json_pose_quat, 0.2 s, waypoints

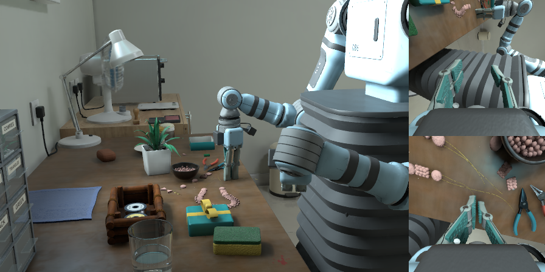R 349 -288 17, 0 0 -100, 29 -96 0, 4. L 282 116 165, -26 -88 -41, -12 -39 91, 60. Camera 534 895 430, -9 -97 -24, -99 10 -2
{"right": {"position": [0.349, -0.288, 0.017], "rotation": [0.000, -0.989, -0.148, -0.001], "gripper": 0.004}, "left": {"position": [0.282, 0.116, 0.165], "rotation": [0.539, 0.830, -0.123, -0.077], "gripper": 0.060}}

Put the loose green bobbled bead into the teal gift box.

{"right": {"position": [0.348, -0.288, 0.015], "rotation": [-0.002, -0.979, -0.204, 0.003], "gripper": 0.007}}
